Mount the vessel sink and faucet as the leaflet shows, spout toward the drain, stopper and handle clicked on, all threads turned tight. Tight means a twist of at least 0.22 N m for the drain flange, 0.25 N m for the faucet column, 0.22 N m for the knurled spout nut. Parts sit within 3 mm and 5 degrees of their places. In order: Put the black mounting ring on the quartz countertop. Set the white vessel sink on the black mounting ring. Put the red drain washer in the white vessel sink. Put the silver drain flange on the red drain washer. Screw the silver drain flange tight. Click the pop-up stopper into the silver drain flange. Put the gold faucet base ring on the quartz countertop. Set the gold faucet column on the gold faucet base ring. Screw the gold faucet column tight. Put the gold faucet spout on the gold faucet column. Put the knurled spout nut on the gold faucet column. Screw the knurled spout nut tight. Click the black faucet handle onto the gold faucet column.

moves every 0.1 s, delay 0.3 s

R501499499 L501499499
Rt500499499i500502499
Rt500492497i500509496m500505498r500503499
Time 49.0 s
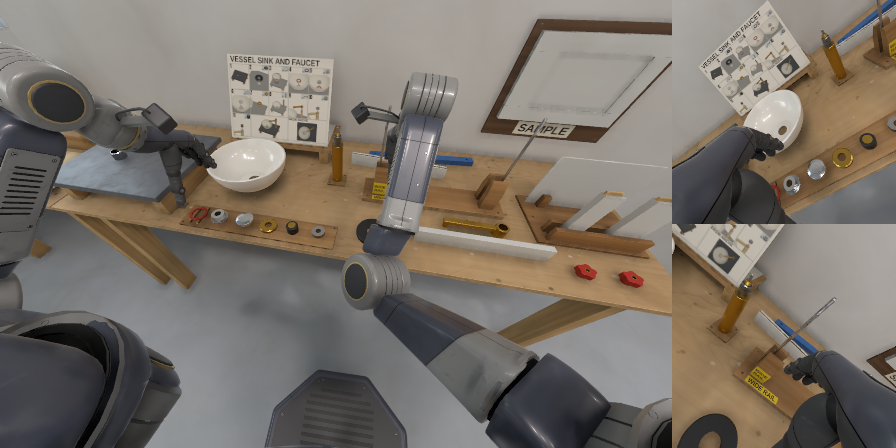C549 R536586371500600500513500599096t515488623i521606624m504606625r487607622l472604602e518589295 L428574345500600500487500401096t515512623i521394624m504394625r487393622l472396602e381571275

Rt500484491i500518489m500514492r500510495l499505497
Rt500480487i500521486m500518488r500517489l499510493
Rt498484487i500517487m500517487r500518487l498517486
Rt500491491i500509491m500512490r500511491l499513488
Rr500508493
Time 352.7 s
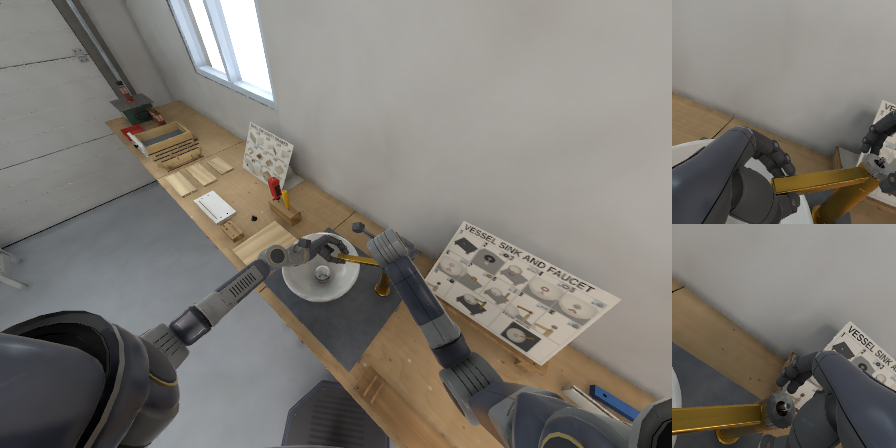C549 R545653343499600499561501579056t515511625i525582626m506582625r490541560l478540554e566631258 L507659351580558483479500402017t515469625i524437625m506437625r490457556l478458550e414622271

R501500499500448500500r500500502
R502500499500448500500r500500502l501499501
R501500499500448501500
R500499498500448501500
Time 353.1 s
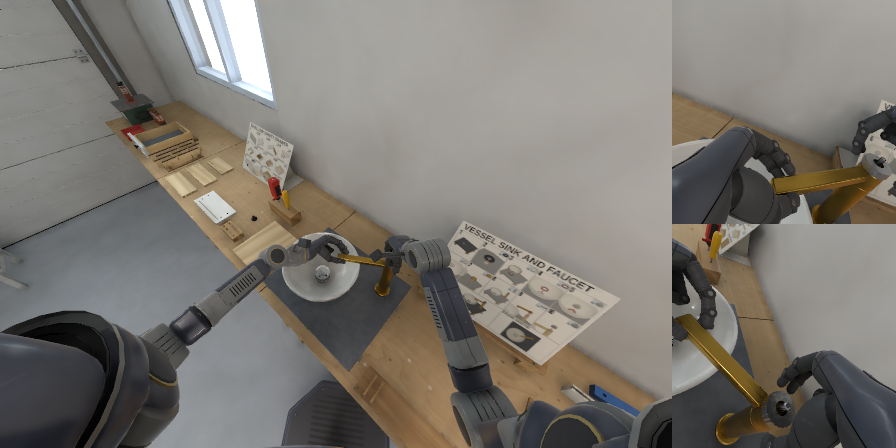C549 R545653343500600500487500599055t515512625i524581626m506582626r490540564l478540558e569632249 L507659351580558483479500402017t515469625i524437625m506437625r490457556l478458550e414622272

R500499498500447500500
R500499498500447500500
R501499499499448500500
R501499499499448500500
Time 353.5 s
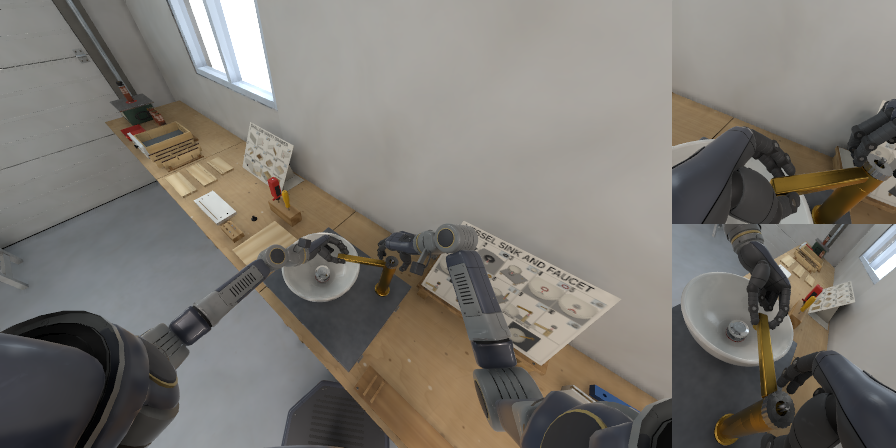C549 R545653343500600500421500561055t515512625i524581626m506582626r490540566l479539559e580627258 L507659351580558483480500402017t515469625i524437625m506437625r490457556l478458550e414622271

R500499499500448501500
R499499499500448501500
R499499499500448500500
R500498499501450500500e478467536
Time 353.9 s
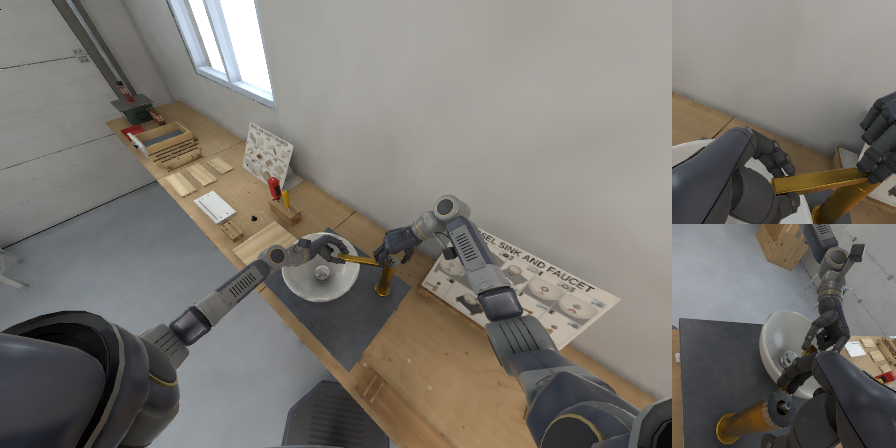C549 R545653343501600500401501485055t515512625i524581626m506582626r490540566l479539559e586614277 L507659351579558483480500402017t515469625i524437625m506437625r490457556l478458550e414622271

R500498498501460500500
R501499498500471500500
R501500498500484500500
hold
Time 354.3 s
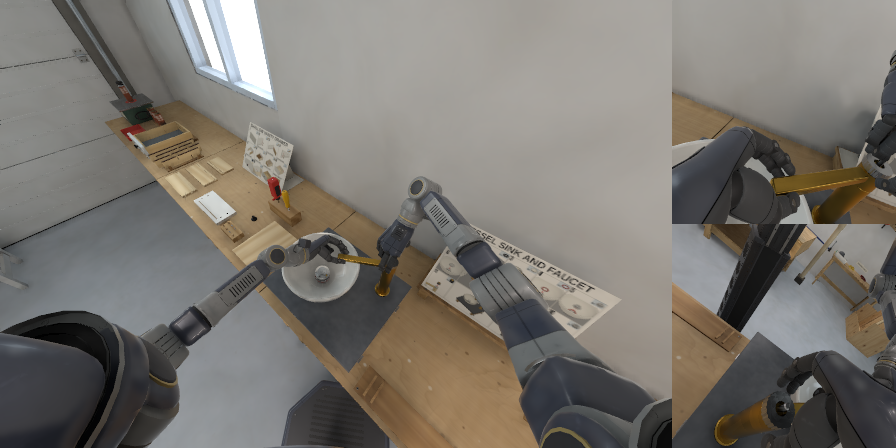C549 R545653343500600500433500426055t515512625i524581626m506582626r490540566l479539559e579599295 L507659351580558483479500402017t515469625i524437625m506437625r490457556l478458550e414622271

hold
R500499499500501500500t500504500i500496500m500495500
R500499499500502500500t500505500i500495500
Rt500505500i500495500m500495500
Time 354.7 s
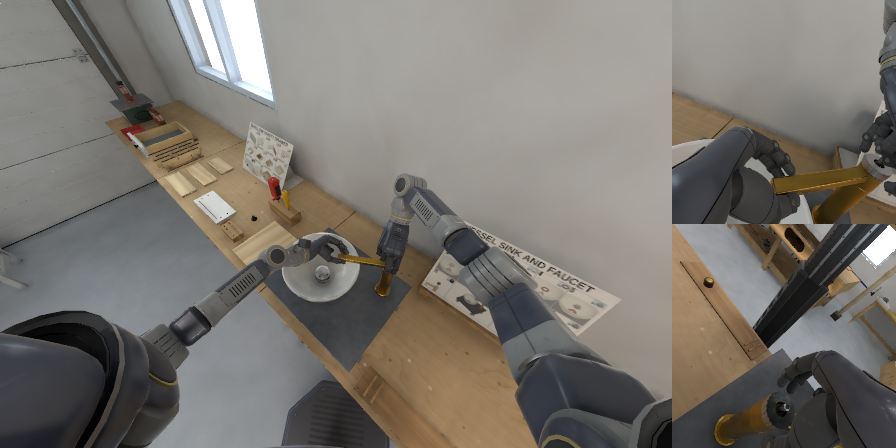C549 R545653343500600500465500406055t515512625i524581626m506582626r490540566l479539559e575596299 L507659351580558483479500402017t515469625i524437625m506437625r490457556l478458550e414622271

R500500498500502500500t500504500i500494500m500495500
Rt500504500i500494500m500495500
R501499498500502500500t500504500i500494500m500495500
R501499498t500504500i500493500m500495500
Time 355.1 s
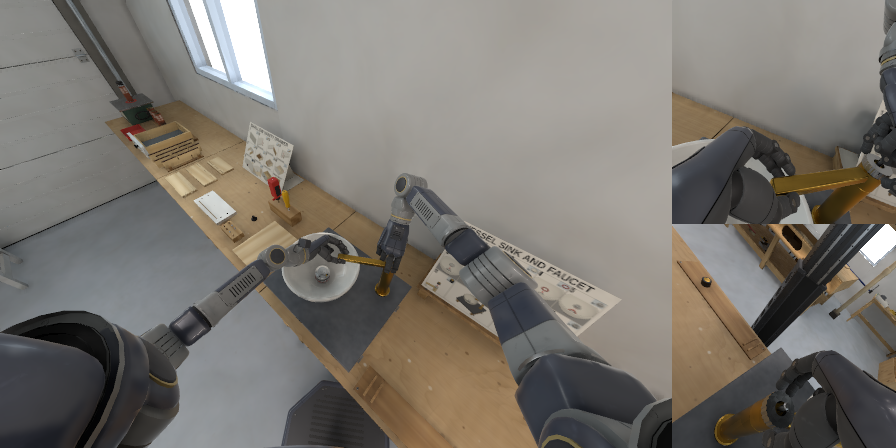C549 R545653343500600500463500407045t515517625i524576626m506576626r490540566l479539559e575596298 L507659351580558483479500402017t515469625i524437625m506437625r490457556l478458550e414622271

R500500498500502500500t500500499i500498500m500499500
Rt501518496i499490497m500491497r500500499l500500499
R501499499501501500500t504537488i497481494m499483493r500500497l500500497
R501499499501501500500t506549478i496475490m499477489
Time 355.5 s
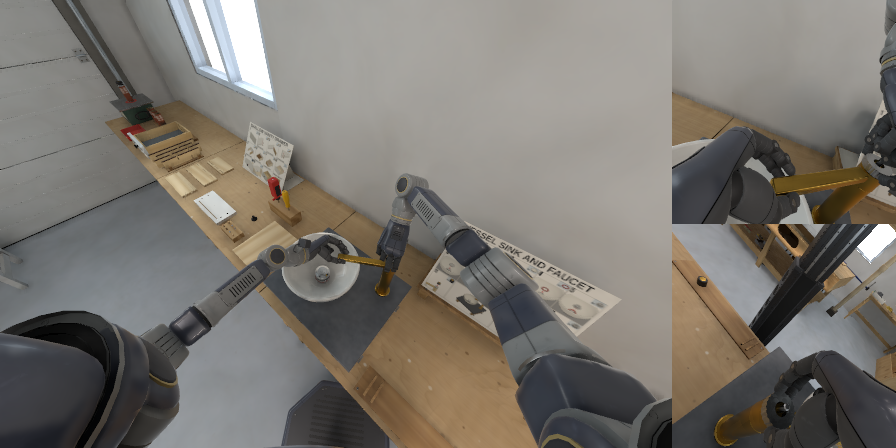C549 R545653343500600500461500408037t515519625i524571626m506572626r490540566l479539559e576596298 L507659351580558483479500402017t515469625i524437625m506437625r490457556l478458550e414622271

R501499499500504500500r500500497l501500497
R500499499500512500500t506547478i497473490m499475489r500500497l501501498
R500499499500522500500t505544480i498474491m499477490l501501498
R500499499500536500500t504537486i498479494m499480493r500500497l500500498
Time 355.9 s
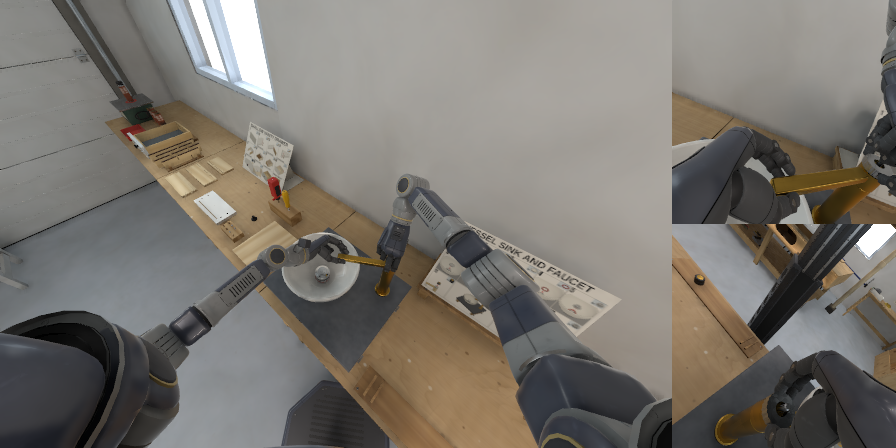C549 R545653343500600500458500409033t515522624i523570625m506571625r490540563l479539557e576597298 L507659351580558483480500402017t515469625i524437625m506437625r490457556l478458550e414622271

R500499498500546500500t504539484i497478493m499479492l500500498e523525470
R500499498501550500500t504537486i496479494m499480492r500501497l500500498
R500500499500551500500t504535488i497480494m499481493l500501498
R500500499500552500500
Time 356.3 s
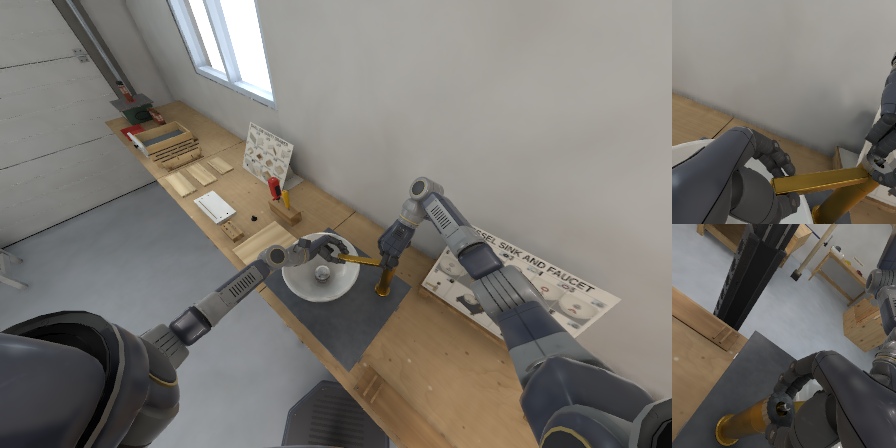C549 R545653343500600500424500435033t515522624i525570626m507571625r491540560l479540554e581602292 L507659351580558483479500402017t515469625i524437625m506437625r490457556l478458550e414622271

R500500499500552500500t504537486i497479493m499480492r499501499l500501499
R500500499500551500500t505541483i496477492m499478491l500501499
R500500499500551500500t506545479i496475491m499476489r499501499e484525460
R500500499500551500500t507547477i496474490m498475488r500501499
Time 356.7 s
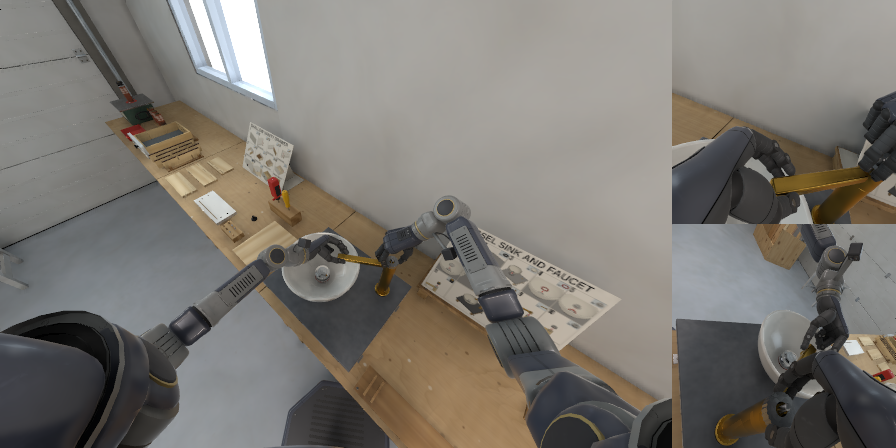C549 R545653343500600500400500507033t515522624i525569626m506571625r491541557l479541552e587616275 L507659351580558483479500402017t515469625i524437625m506437625r490457556l478458550e414622271

R501500499500551500500r500502499
R501499499500551500500m499475489
R501499500500551500500
R501499499500552499500
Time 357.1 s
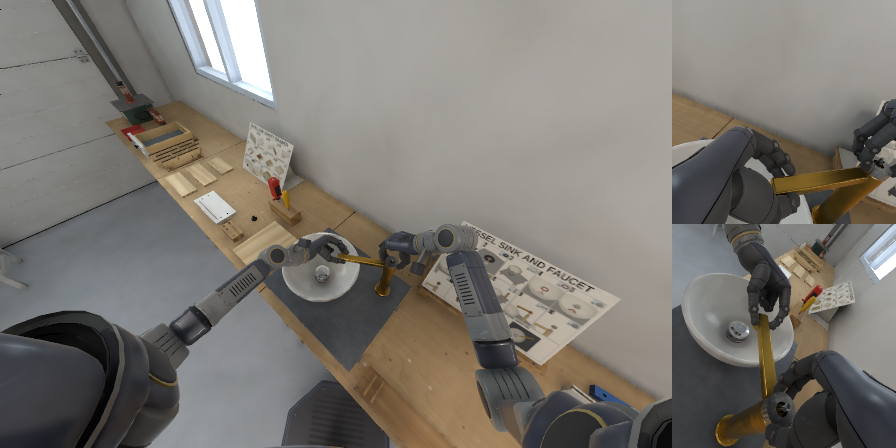C549 R545653343500600500434500575032t515523624i524569625m505571625r490542556l478542551e579628256 L507659351580558483479500402017t515469625i524437625m506437625r490457556l478458550e414622271

R502499498499552499500
R502500498500551500500
R502500498500552499500
R502499498499552499500t505544480i496475491m498476489e497488543
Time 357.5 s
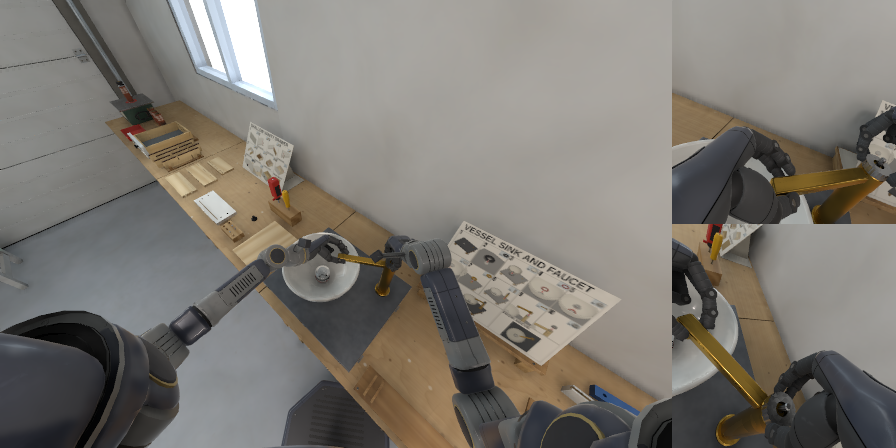C549 R545653343500600500506500600032t515523624i524569625m507571625r490543556l478542551e568633248 L507659351580558483479500402017t515469625i524437625m506437625r490457556l478458550e414622271

R502499498499550500500m498475489
R502499498499542500500t506546478i496474491m498474489
R501499497499530499500
R501498497499516499500
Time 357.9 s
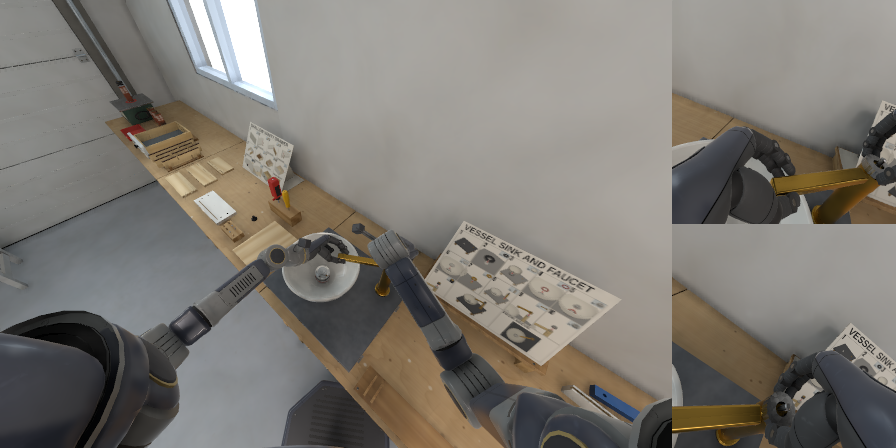C549 R545653343500600501574500568032t515523624i525569625m508571625r490543556l478542551e566630260 L507659351580558483479500402017t515469625i524437625m506437625r490457556l478458550e414622271

hold
R501499497500501501500
hold
Rt508546478m495473488
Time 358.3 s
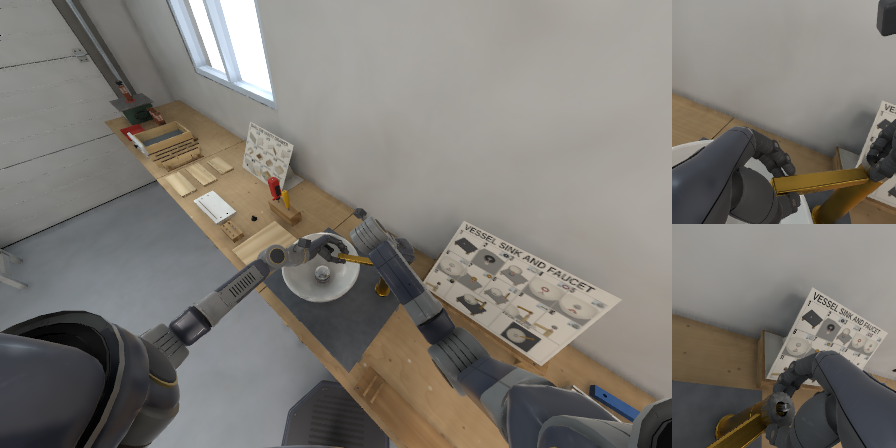C549 R545653343501600500593499536032t514523624i526569626m510571626r490543556l478542551e562626270 L507659351580558483479500402017t515469625i524437625m506437625r490457556l478458550e414622271

Rt506537486i496480494m496479492
R501499497499499500500t502513497i498493498m500493498
Rt499499500i501500500m503501500
R501500498499498500500t498498500i500502500m502503500
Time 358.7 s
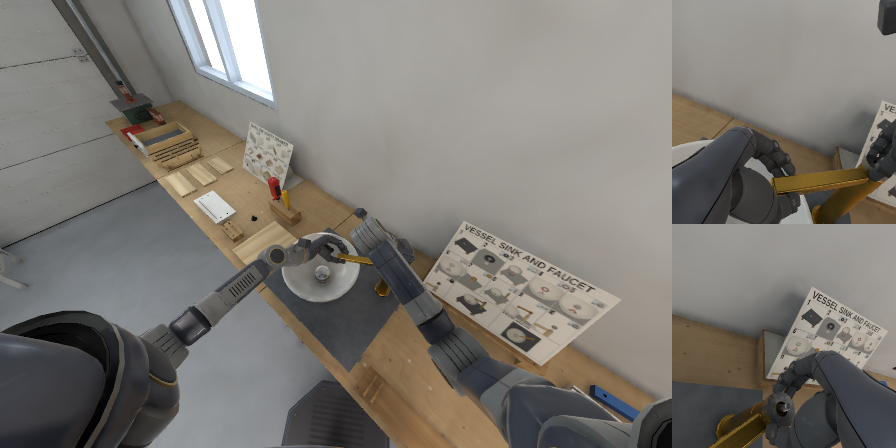C549 R545653343500600501593500535032t515523624i525569626m507571626r490543556l478542551e561626270 L507659351580558483479500402017t515469625i524437625m506437625r490457556l478458550e414622271

R501500498500496500500t498498500i500503500m502503500
R500500498500488500500t499497500i500504500m501504500
R500500499500478500500t500490499i499511499m499510499r500498504l500499504
R501500500500465501500i498510499m497508499r500499503l500499503
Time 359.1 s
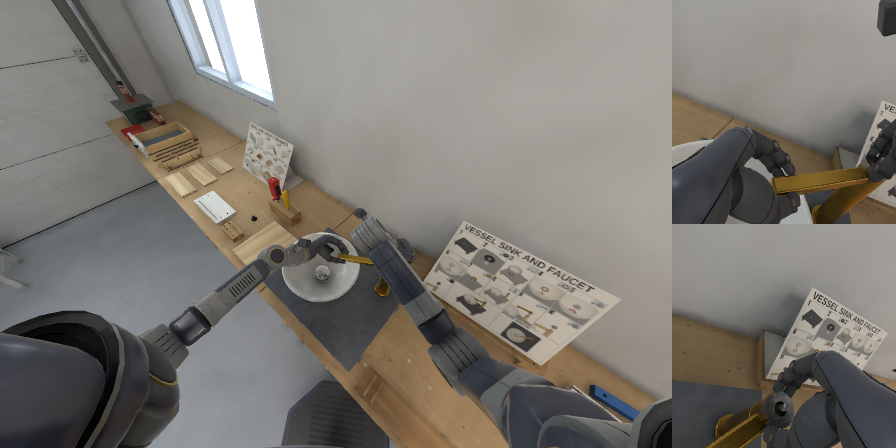C549 R545653343500600500593500537038t515519624i526571626m509573626r490543556l478542551e562626271 L507659351580558483479500402017t515469625i524437625m506437625r490457556l478458550e414622271

R501500499500456501500t500495500i498505500m497504500r500498506l501498506e515511466
R500500498500452500500l500499503
R500499498500451500500t500502500m499499500r500500504l500500503
R500499499500450500500r500500502l500500502
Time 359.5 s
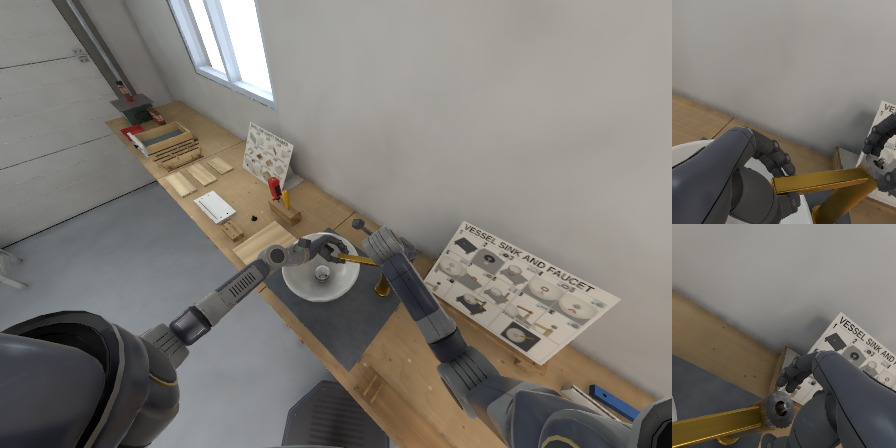C549 R546653343500600500570500571056t515511624i525582625m508582625r490542559l478541554e565629263 L507659351580558483479500402017t515469625i524437625m506437625r490457556l478458550e414622271

R500499500501450500500t500501500r500500502
R501500499501451500500r500500502
R502500499501451500500r500500502l501500501
R501500499500451500500r500499501e529487520
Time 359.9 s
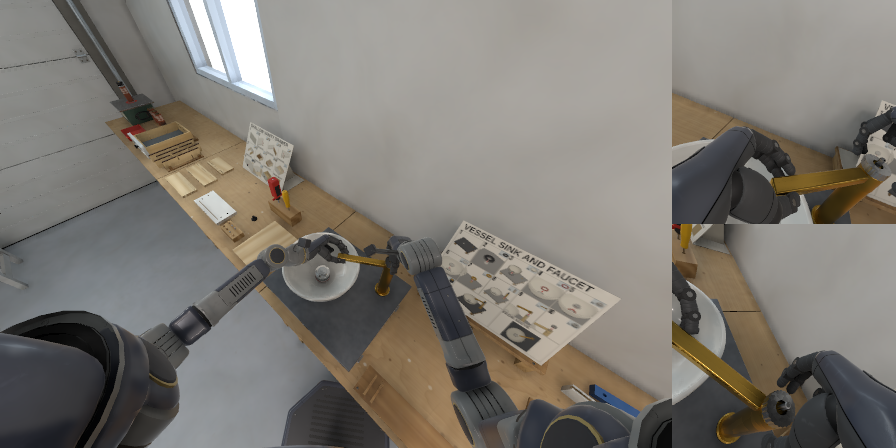C549 R545653343500600499512501599054t515512624i524581626m507582625r490541563l478540558e568632250 L507658351580558483480500402017t515469625i524437625m506437625r490457556l478458550e414622272

R501499499500451500500r500499501
R501500498499450500500
R501500498499450500500
R500499499500450501500
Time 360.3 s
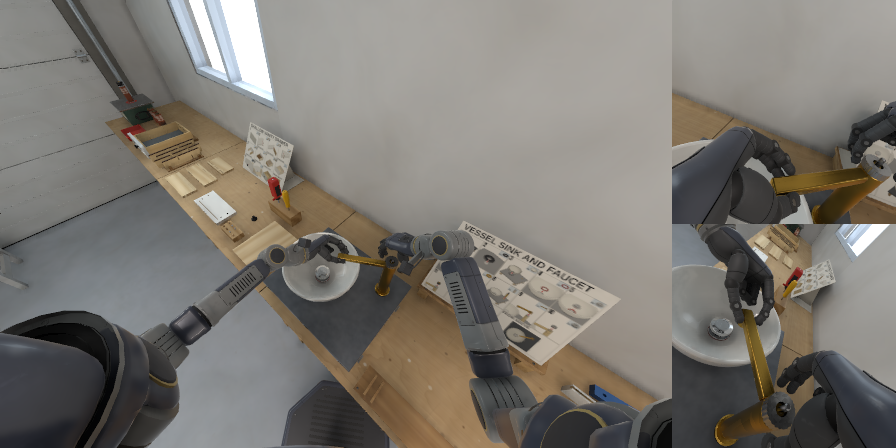C549 R545653343501600500435500576054t515512624i524581626m507581625r490541566l479539559e576630253 L507659351580558483479500402017t515469625i524437625m506437625r490457556l478458550e414622272

R500499499500452501500
R500498499500461500500
R500498499500473500500
R500499499500486500500
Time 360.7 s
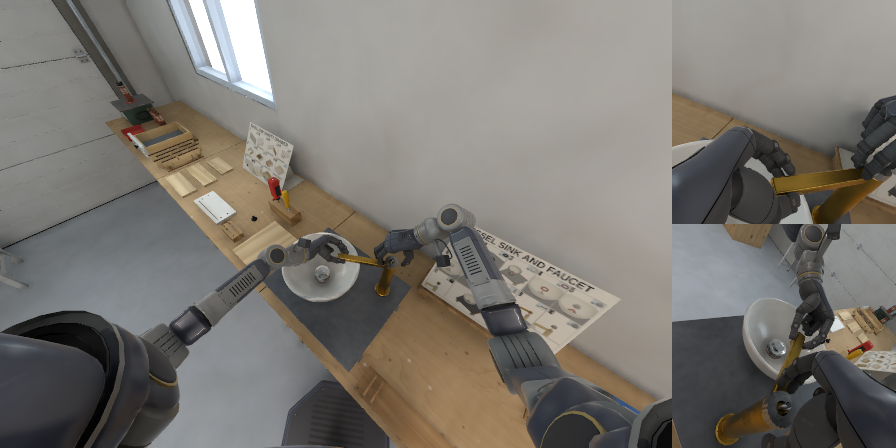C549 R545653343500600500401500510054t515512624i524581626m507581625r490540566l479539559e587619269 L507659351580558483480500402017t515469625i524437625m506437625r490457556l478458550e414622271

R500500499500495500500
R500500498
hold
Rt500504500i500496499m500496500
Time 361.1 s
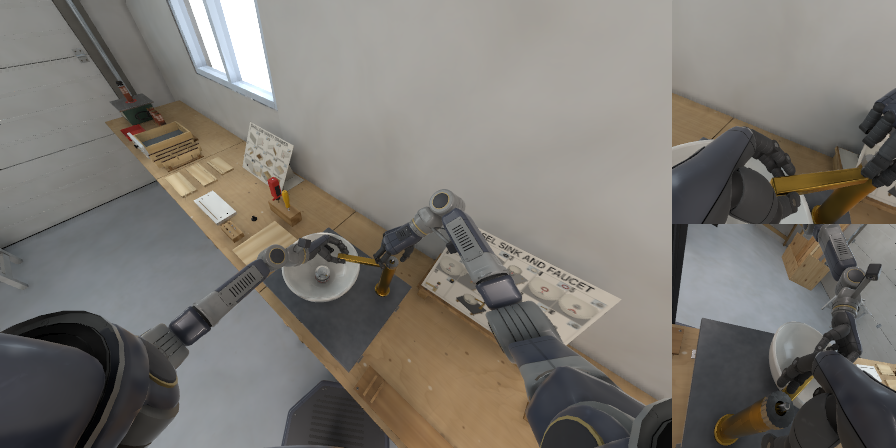C549 R545653343500600500403500476054t515512624i524581626m507581625r490540566l479539559e587611280 L507659351580558483479500402017t515469625i524437625m506437625r490457556l478458550e414622271

R500500499500501500500t500505500i500495499m500495500
R500500499500502500500t500505500i500495500m500495500
Rt500504500i500495500m500495500
R500499499500501500500t500504500i500496500m500495500
R500499499500502500500i500495500m500495500
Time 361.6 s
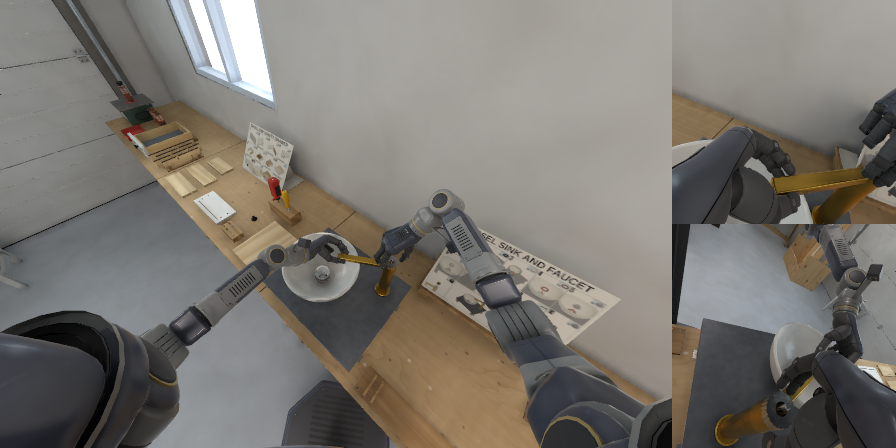C549 R545653343500600500403500476048t515515624i524578625m507578625r490540566l479539559e587611280 L507659351580558483479500402017t515469625i524437625m506437625r490457556l478458550e414622271

Rt500504500i500496500m500495500
R501500499500502500500t500504500i500496500m500501500
R501500499t501507499m500496499
R501500499500502500500t502526493i498488497m499486495r500500498l500500498
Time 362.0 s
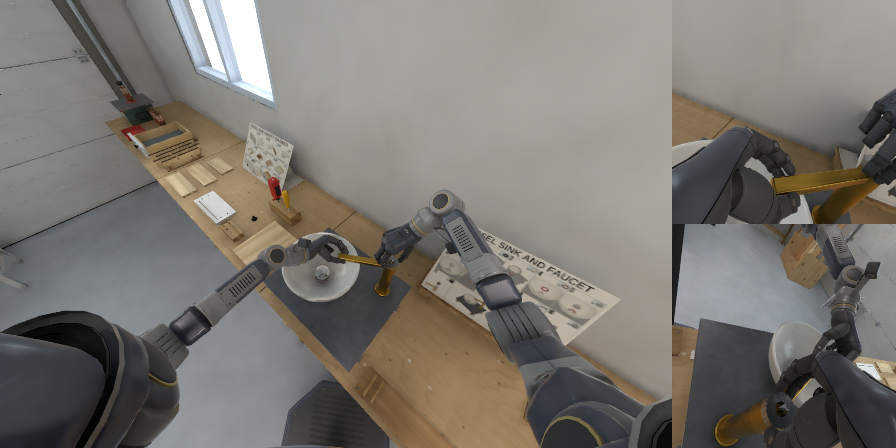C549 R545653343500600500402500478038t515519624i524573625m507573625r490540566l479539559e587612279 L507659351580558483479500402017t515469625i524437625m506437625r490457556l478458550e414622271

Rt505541484i497479493m499478491r500500497
R500499499501501500500m499478491l501500497
R500499499501503500500t505541483i497477493m499477491r500500497
R500499499500512500500t505542482m499477491r500500497l501501498
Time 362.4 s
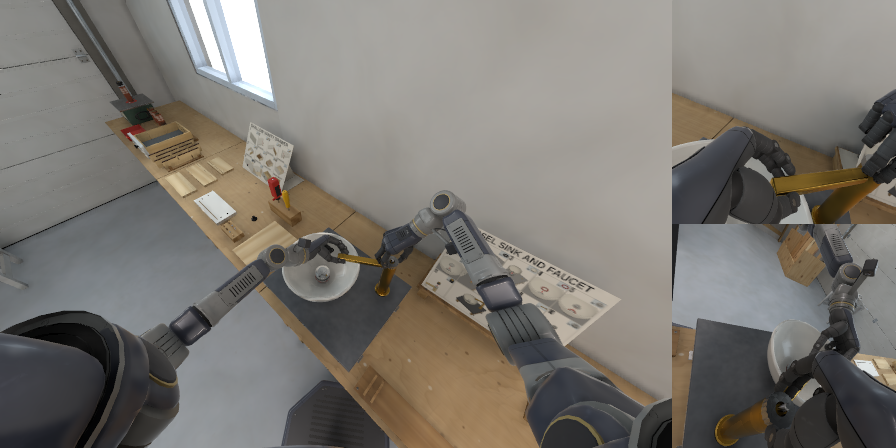C549 R545653343500600500402500481035t515522624i524571625m507572625r490540566l479539559e587612279 L507659351580558483479500402017t515469625i524437625m506437625r490457556l478458550e414622271

R500499499500523500500t507546478i496475491m499475489r500500497l500500498
R500500499500537500500r500500497l500500498e499521469
R500500499500547500500l500500498
R500500499500551500500r500501497l500501498
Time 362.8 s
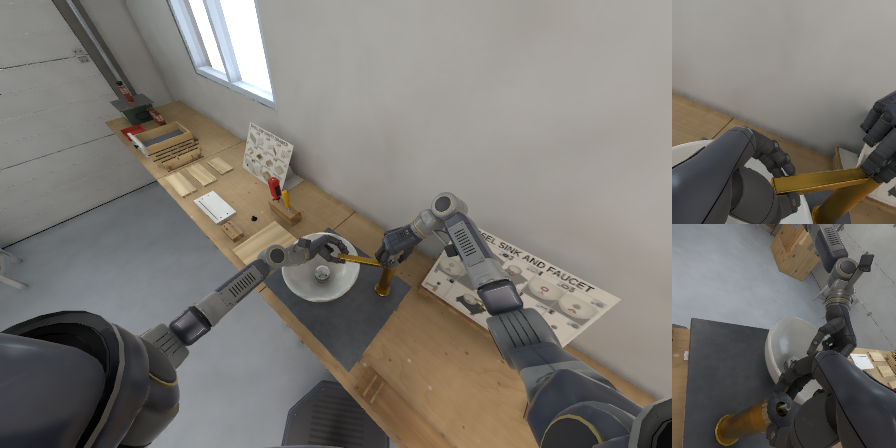C549 R545653343500600500401500489032t514523624i524570625m506571625r490540562l479540556e587614276 L507659351580558483479500402017t515469625i524437625m506437625r490457556l478458550e414622271

R500500500500551500500
R501499500500542500500
R501499500500530500500r499501499l500501499
R502499501500517500500
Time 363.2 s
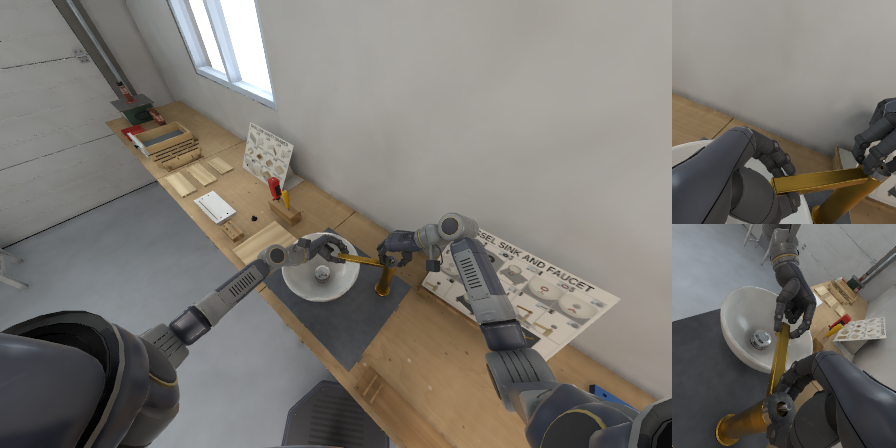C549 R545653343500600500414500552032t513523624i523570625m504571625r490540559l479540553e583625261 L507658351580558483480500402017t515469625i524437625m506437625r490457556l478458550e414622272

Rt516546478i497477492r500501499l500501499
hold
hold
R503499501500508499500t518546478r499501499
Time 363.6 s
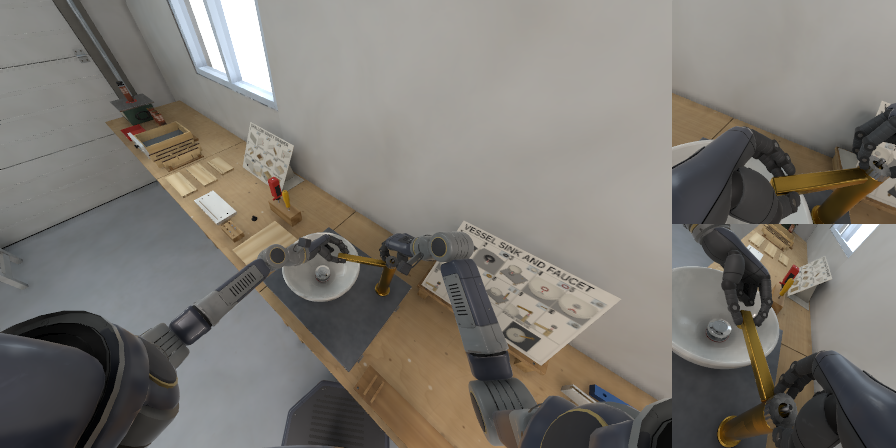C549 R545653343499600500446500584031t506524623i524568625m505571625r490541557l478541552e576630252 L507658351580558483479500402017t515469625i524437625m506437625r490457556l478458550e414622272

R503499500500516499500
R503499500500519499500t519546477i494477491
R503499500500518499500
R503499500500512499500
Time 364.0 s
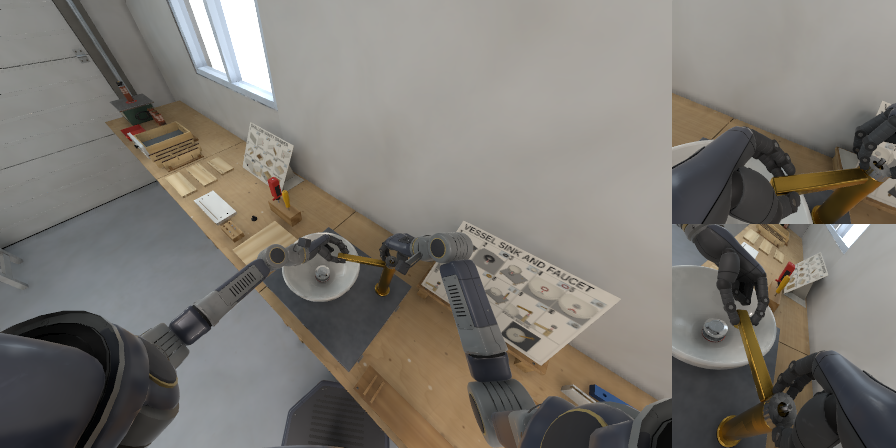C549 R545653343499600500448500585031t507524623i526568625m505571625r490542556l478542551e575630252 L507658352580558483480500402017t515469625i524437625m506437625r490457556l478458550e414622272

Rt521547477r500501500
hold
Lt500487496
Rt522547476i496476491
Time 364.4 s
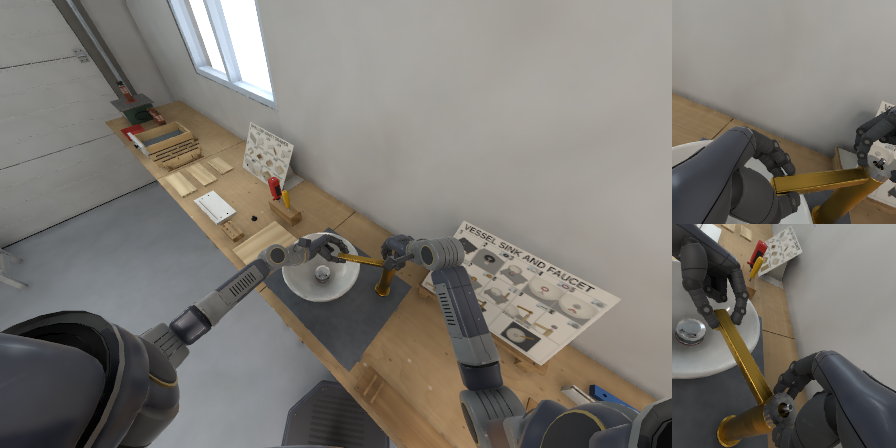C549 R545653343499600500469499595031t507524623i525568625m505571625r489542556l478542551e572632249 L507658351580558483480500402017t515469625i524437625m506437626r490457556l478458550e414622272

R504499500500506500500
R504499500500509500500
R503499500500511499500t522547476i494475490m500474489
R503499500500511499500
hold
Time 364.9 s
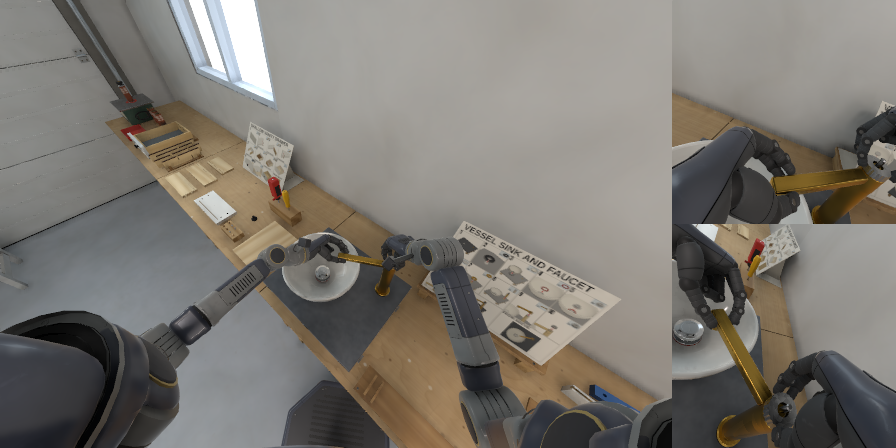C549 R545653343499600500472499596031t507524623i526568625m505571625r490543556l478542551e571632249 L507658351580558483480500402017t515469624i524437625m506436626r490457556l478458550e414622272

hold
hold
hold
hold
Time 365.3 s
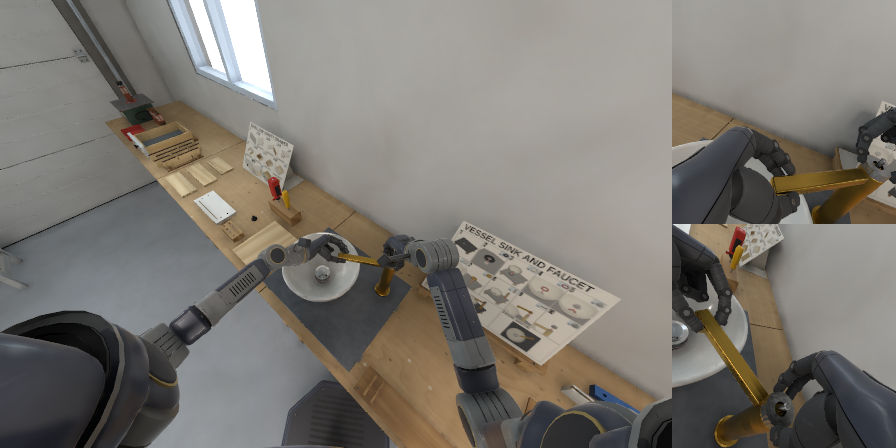C549 R545653343500600501483499598032t509523624i525569625m507571625r490543556l478542551e570632248 L507658351580558484480500402017t515469624i524437625m506436626r490457556l478458550e414622271

R500500498
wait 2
Rt512527492i497486496m499487495 Lt500494498i500504499m500504499
Rt501500500i500499500m500499500 Lt500499500i500501500m500501500
Rt500498500i500501500m500501500 Lt500501500i500498500m500498500
Rt501498500i500503500m500502500 Lt500502500i500497500m500497500
Rt501497500i500503500m500503500 Lt500503500i500496500m500496500
R500499498t503492500i500507500m500507500r500499502l500499501 Lt500508500i500493500m500493500r500501502l500501501
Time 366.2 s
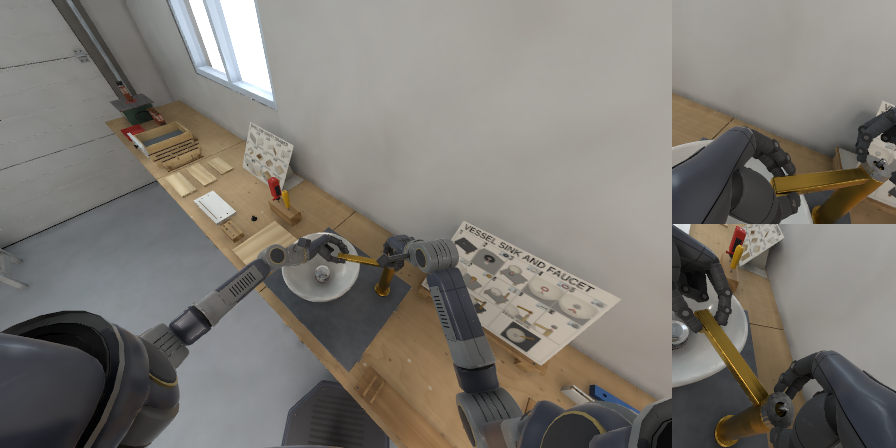C549 R545653343500600501483499599035t508521624i525570625m507572626r490543556l478542551e570632248 L507659351580558483480500402019t515470625i524436626m506436626r490457556l478458550e414622271

Rt504489500i499512500m500512499r500500504l501498505 Lt500515500i499485500m500486500r500504504l501502505
Rt504493500i499508500m500508500r500499504l500499503 Lt500514500m500487500r500501505l500501504
Rt503498500i499503500m500502500l501498504 Lr500501503l501501506
Rr500497504l501498503 Lr500499505
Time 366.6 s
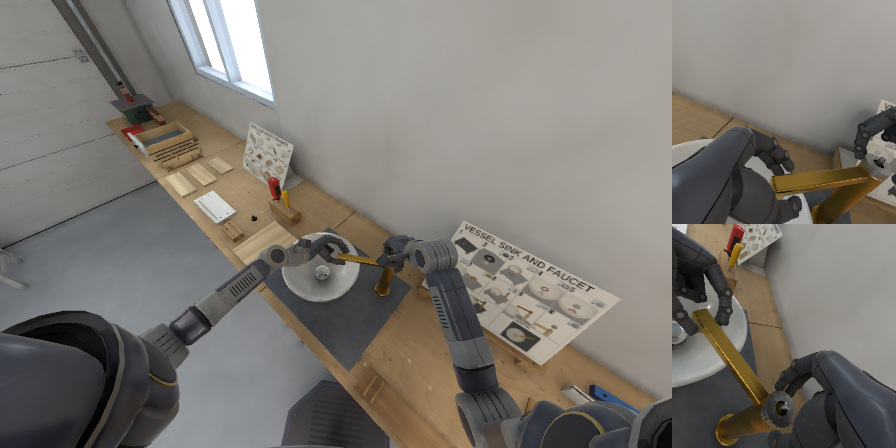C549 R545653343500600500484500599046t510515624i525576625m507578626r490542557l478541552e570632248 L507659351579558483479500402031t515476625i524430626m506429626r490458557l478459551e414622271

Ri500499500r500498504 Ll501501504
Rt501501501r500499505l500500502 Ll500500502
Rm500499500r500500502 Lr500500502l500500501
Rt501501500r500500502l500500501 Lm500500499
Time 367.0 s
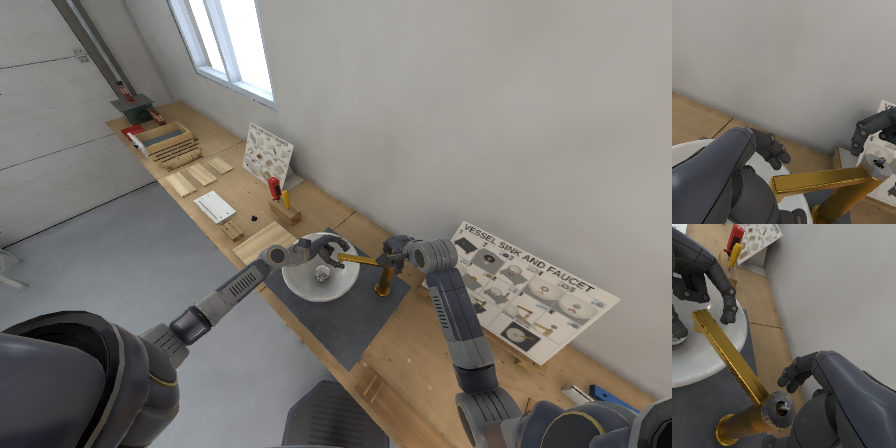C549 R545653343500600500484500599056t514511624i524582625m507582625r490540562l479539557e570632248 L507659351580558483479500402054t515487625i523419625m506418626r490459563l479460558e414622271

Rl500500501 Lr500501501
Lr500501501
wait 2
L499498499
L496497500
R500498499 L491493500
R500496498 L487489501
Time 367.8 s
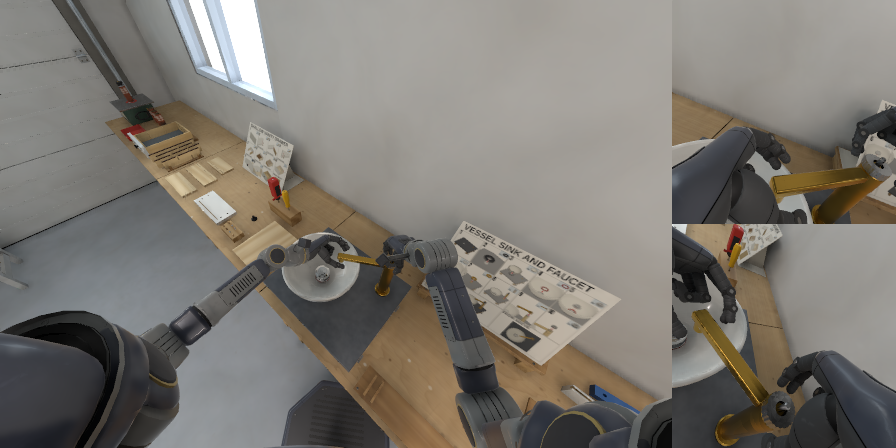C549 R545653343500600501484499599054t515512624i524582625m507581625r490540566l478539559e570632248 L507659351580558483479500402054t515488625i523419625m506418625r490460566l478460559e414622271

R500491498 L486485500500500501500
R500485499 L488481496501502503500
R500478499 L497479488502504506500e483485507
R501472499 L510480479502507510500
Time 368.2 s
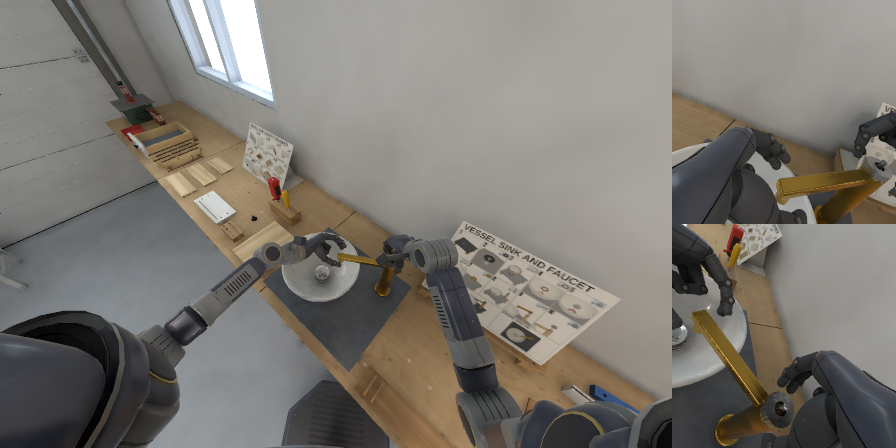C549 R545652343500600501484499599054t515512624i524582625m507581625r490540566l478539559e570632249 L503656352580558483480500402054t515488625i523419625m506418625r490460566l478460559e412621270

R501469499e515491521 L520484472503509512500
R501470499 L527488466504510513500
R501476498 L530495464505510514500
R500483498 L530502465506510514500
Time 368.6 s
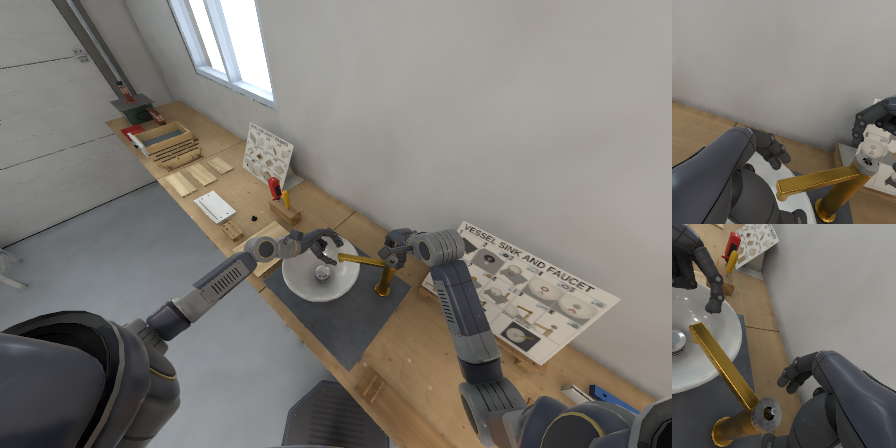C549 R545643343500600501484499599054t515512624i524582625m507581625r490540566l478539559e573631253 L502648347573566480474500403054t515488625i523419625m506418625r490460566l478460559e406615273

R500490499 L528511467506510514500
R500496499 L525520469507510514500
L522528472508510513500
L520534475508510512500
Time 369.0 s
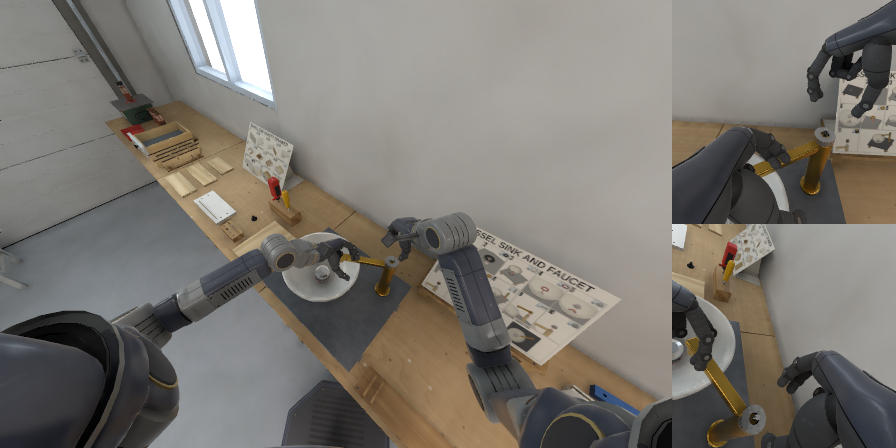C549 R545632343500600501484499599054t515512624i524582625m507581625r490540566l478539559e577627260 L513646332554581476460500409054t515488625i523419625m506418625r490460566l478460559e408614279

L519537476508510513500
L519537476509510513500
L519537476509510512500e526509504
L519537475510510511500e527509503
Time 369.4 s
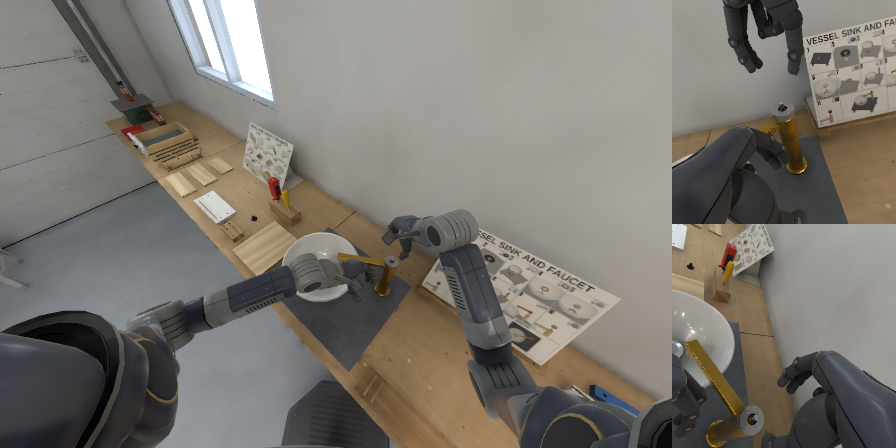C549 R545631343500600501484499599054t515512624i524582625m507581625r490540566l478539559e577627261 L522659320533592479446500416054t515488625i523419625m506418625r490460566l478460559e417618283

L518535476510510510500
L516531479509508509500
L512524484507506507500
L507516488505504504500
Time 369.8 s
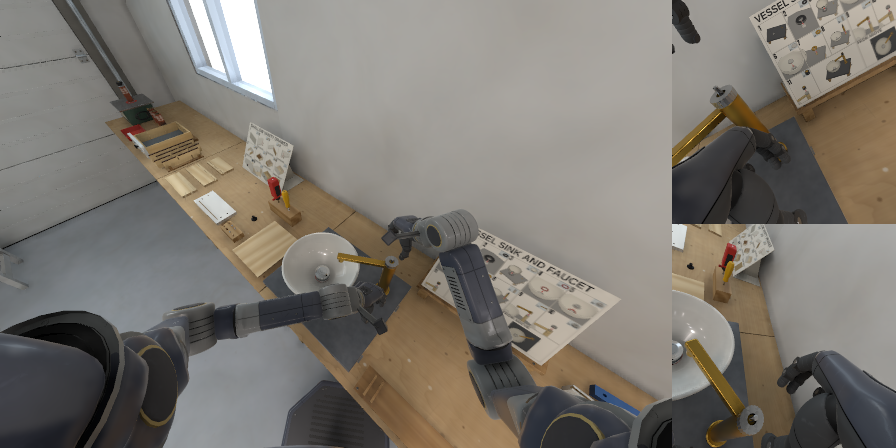C549 R545632343500600501484499599054t515512624i524582625m507581625r490540566l478539559e577627261 L530676311512599489434500425054t515488625i523419625m506418625r490460566l478460559e428623284

L503508493503502502500
hold
L499500500
hold
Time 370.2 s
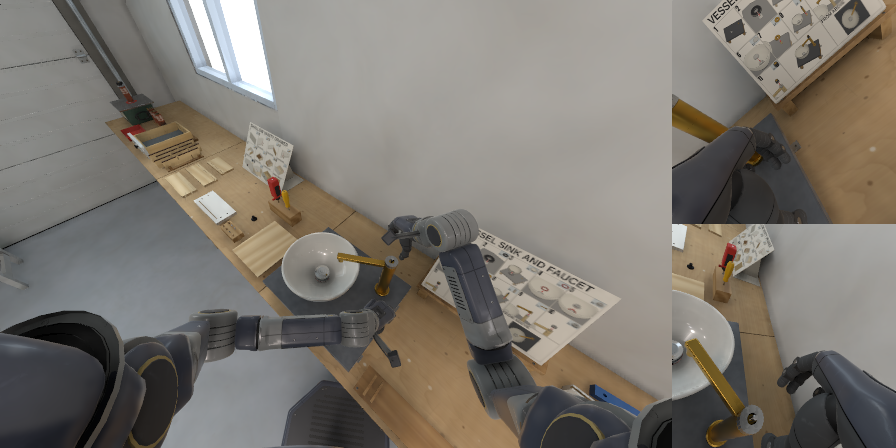C549 R545632343500600501484499599054t515512624i524582625m507581625r490540566l478539559e577627261 L535687304501600499426500432054t515488625i523419625m506418625r490460566l478460559e437626283

hold
hold
hold
R499499499
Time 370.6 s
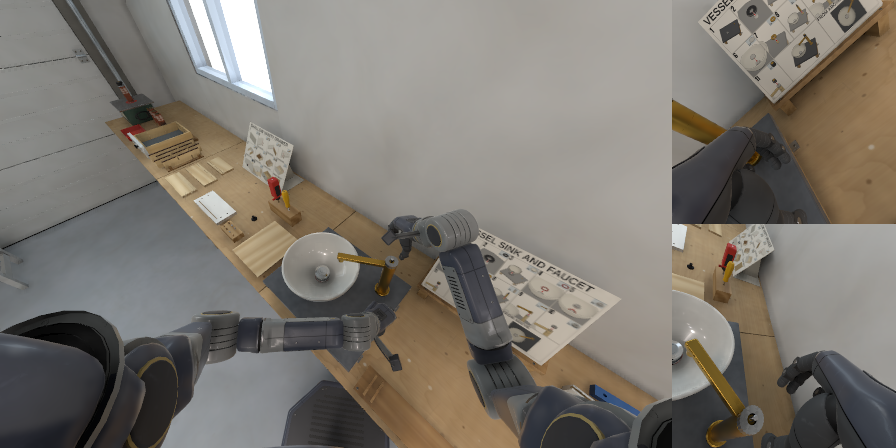C549 R545632343500600501484499599054t515512624i524582625m507581625r490540566l478539559e577627261 L536688303500600500426500433054t515488625i523419625m506418625r490460566l478460559e437626282

hold
hold
R499499499
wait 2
B497497493
B490491481
B483485467
B477480455
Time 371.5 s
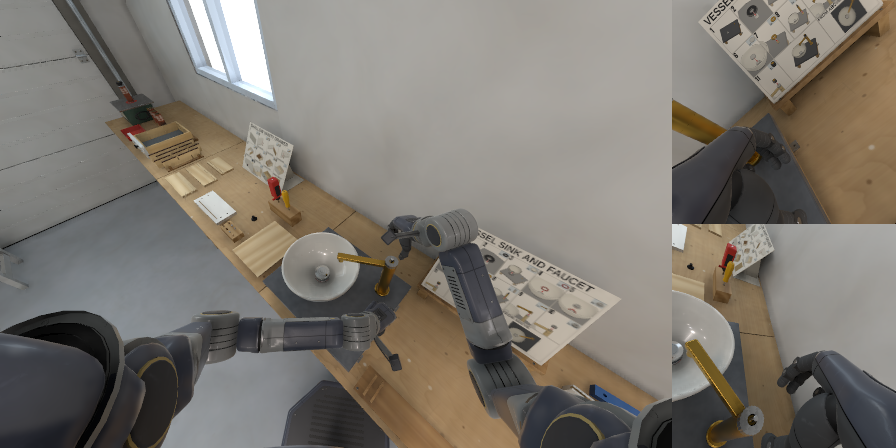C549 R545631343500600501484499599054t515512624i524582625m507581625r490540566l478539559e577627261 L536687304500600500426500433054t515488625i523419625m506418625r490460566l478460559e437626282

B471475445
B467472437
B464470431
B462469427
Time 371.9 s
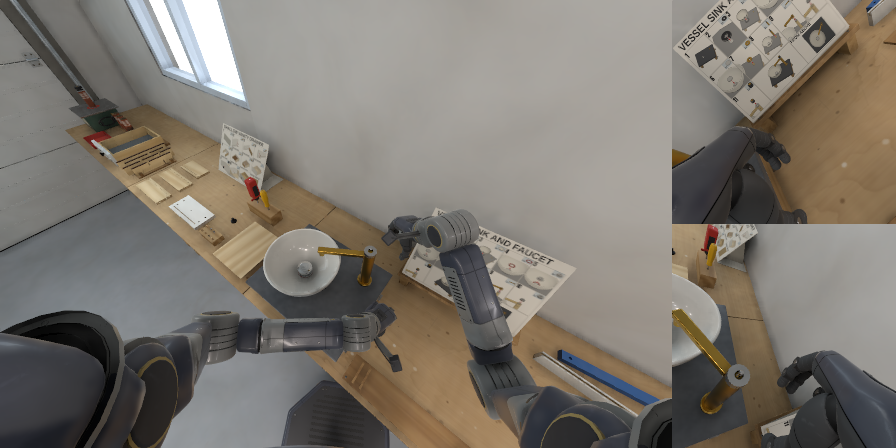C549 R545631342500600500484500599054t515512624i524582625m507581625r490540566l478539559e576627263 L536687302500600500426500433054t515488625i523419625m506418625r490460566l478460559e436626281

B461468426
B462469428
B464471432
B468474439
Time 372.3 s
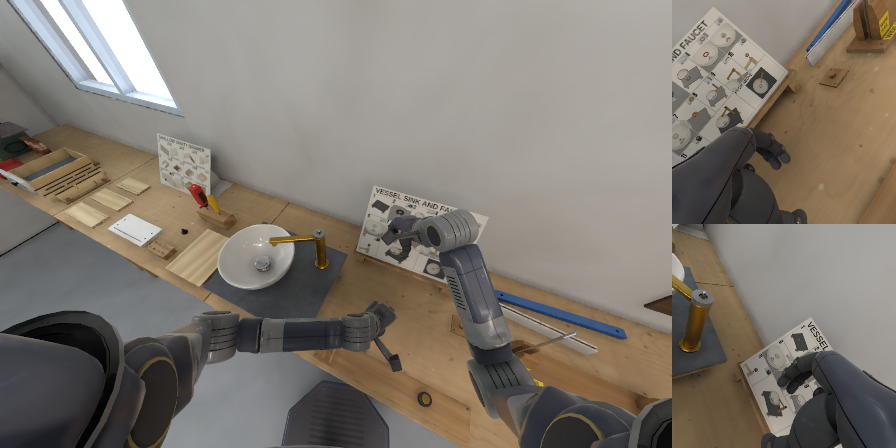C549 R545631343500600500484499599054t515512624i524582625m507581625r490540566l478539559e574627265 L535687303500600500426500433054t515488625i523419625m506418625r490460566l478460559e433626282

B473477448
B479481458
L497500501 B485487470
B492493484
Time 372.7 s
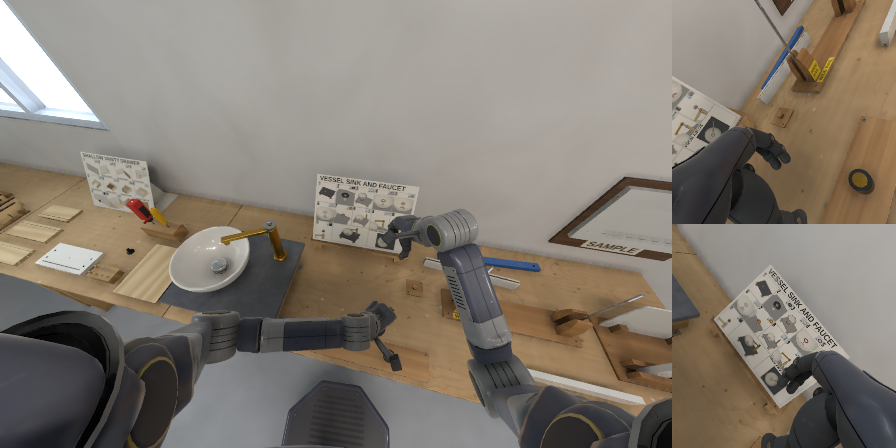C549 R544631344499600501484499599054t515512624i524582625m507581625r490540566l478539559e574627265 L535687304500600500426500433054t515488625i523419625m506418625r490460566l478460559e434626284

hold
hold
hold
hold
